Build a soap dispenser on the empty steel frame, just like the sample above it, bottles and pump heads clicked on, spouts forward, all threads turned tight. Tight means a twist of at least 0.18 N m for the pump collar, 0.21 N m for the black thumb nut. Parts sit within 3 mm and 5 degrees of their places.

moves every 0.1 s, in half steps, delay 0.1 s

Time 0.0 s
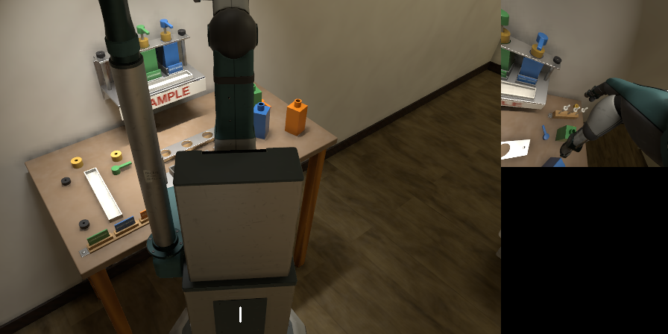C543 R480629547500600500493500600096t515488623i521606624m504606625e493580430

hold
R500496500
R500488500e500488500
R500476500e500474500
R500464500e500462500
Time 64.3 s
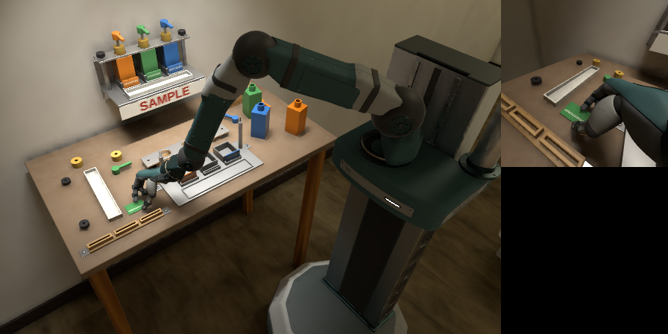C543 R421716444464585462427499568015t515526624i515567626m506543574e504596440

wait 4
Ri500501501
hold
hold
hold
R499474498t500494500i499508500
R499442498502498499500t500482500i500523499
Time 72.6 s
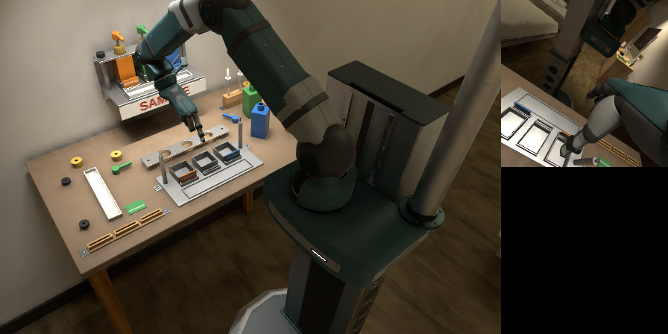C543 R458671473513599509558500418071t515488623i515605624m506543575e486572438

R501498502 B564500500
B560500500
B554500500
B548500500
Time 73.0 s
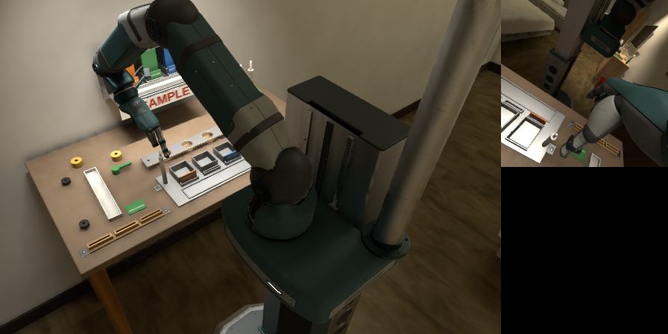C543 R435671456513599509558500418071t515488623i515605624m506543575e464572421

B540500500
B532500500
B523500500
B513500500
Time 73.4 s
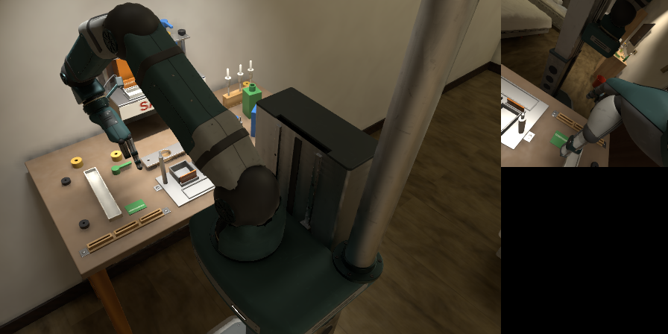C543 R421671445513599509558500418071t515488623i515605624m506543575e450572410

hold
hold
hold
hold
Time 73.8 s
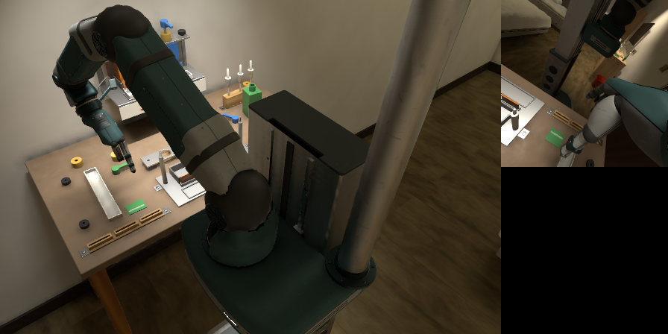C543 R419671443513599509558500418071t515488623i515605624m506543575e447572408

hold
hold
hold
hold
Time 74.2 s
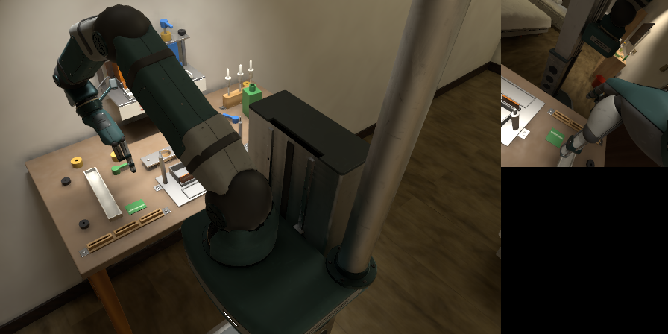C543 R419671443513599509558500418071t515488623i515605624m506543575e447572408

hold
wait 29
R500504500t500502501i500499500
R500522500t500515501i499489501
R499540498t500517499
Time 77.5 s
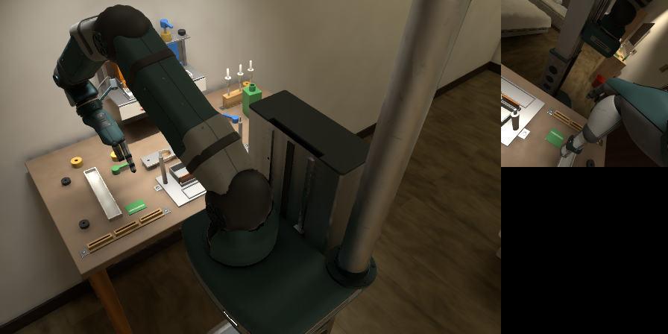C543 R419671443513599509558500418071t515488623i516605624m506543575e447572408

R499550498i500485495
R499552498t500509493i500486489
R499552498t501510487i501487485
R499552498t501511493i500496500m500500499
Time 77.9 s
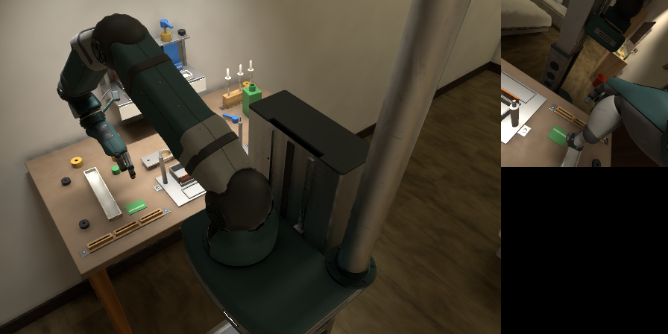C543 R419681443513599509558500418043t515506621i515586620m506543575e445577410

R499552498500500500500t500513497i501490498m500500497
R499552498t500501494i500499495m500501500
R499552498t500506495i501492495m500500499
R497552499t501513494i502488496m500500497
